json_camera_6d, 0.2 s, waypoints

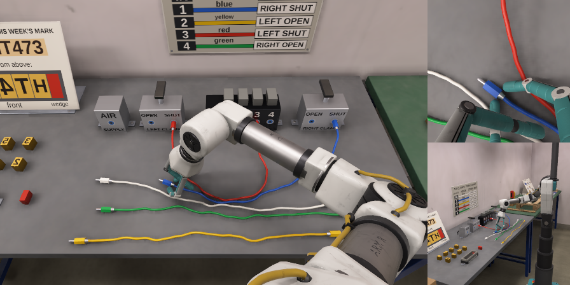R -120 116 849, -34 46 82, 85 52 6, 44, tips 0 53 154, 15 5 198, -16 3 199. Base. Camera 1594, -2 -63 -78
{"arm": {"position": [-0.120, 0.116, 0.849], "rotation": [0.394, -0.719, 0.572, 0.854, 0.517, 0.062], "gripper": 0.044, "thumb": [0.000, 0.053, 0.154], "index": [0.015, 0.005, 0.198], "middle": [-0.016, 0.003, 0.199]}, "base": [0.000, 0.000, 0.000]}

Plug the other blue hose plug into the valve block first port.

{"arm": {"position": [-0.120, 0.116, 0.849], "rotation": [0.394, -0.719, 0.573, 0.854, 0.516, 0.061], "gripper": 0.044, "thumb": [0.000, 0.053, 0.155], "index": [0.011, 0.012, 0.201], "middle": [-0.014, 0.008, 0.199]}, "base": [0.000, 0.000, 0.000]}
